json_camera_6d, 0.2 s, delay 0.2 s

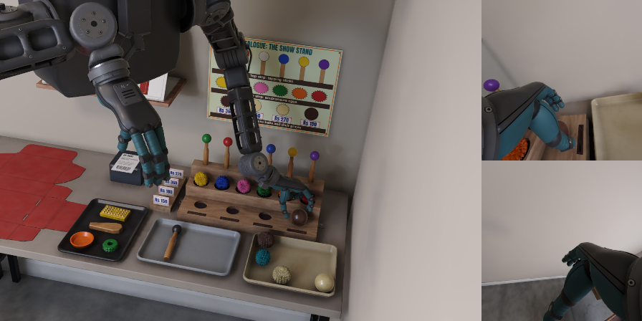R -165 -2 932, -7 84 53, 68 43 -60, 96, tips 15 -12 123, 21 106 124, 4 106 125, -13 107 122. L 183 160 1784, 22 89 40, -95 30 -13, 63, tips 16 -8 125, 23 -85 125, 6 -86 126, -10 -40 66. Base. Camera 1170, 7 -85 -53
{"right": {"position": [-0.165, -0.002, 0.932], "rotation": [0.732, -0.320, 0.601, 0.678, 0.429, -0.597], "gripper": 0.096, "thumb": [0.015, -0.012, 0.123], "index": [0.021, 0.106, 0.124], "middle": [0.004, 0.106, 0.125], "ring": [-0.013, 0.107, 0.122]}, "left": {"position": [0.183, 0.160, 1.784], "rotation": [0.238, 0.350, -0.906, -0.946, 0.296, -0.135], "gripper": 0.063, "thumb": [0.016, -0.008, 0.125], "index": [0.023, -0.085, 0.125], "middle": [0.006, -0.086, 0.126], "ring": [-0.010, -0.040, 0.066]}, "base": [0.000, 0.000, 0.000]}

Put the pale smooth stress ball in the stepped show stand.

{"right": {"position": [-0.165, -0.002, 0.932], "rotation": [0.732, -0.320, 0.602, 0.678, 0.429, -0.597], "gripper": 0.096, "thumb": [0.015, -0.012, 0.123], "index": [0.021, 0.106, 0.124], "middle": [0.004, 0.106, 0.125], "ring": [-0.013, 0.107, 0.122]}, "left": {"position": [0.202, 0.208, 1.694], "rotation": [0.054, 0.351, -0.935, -0.980, 0.199, 0.019], "gripper": 0.063, "thumb": [0.015, -0.007, 0.124], "index": [0.023, -0.086, 0.125], "middle": [0.005, -0.086, 0.126], "ring": [-0.010, -0.040, 0.066]}, "base": [0.000, 0.000, 0.000]}
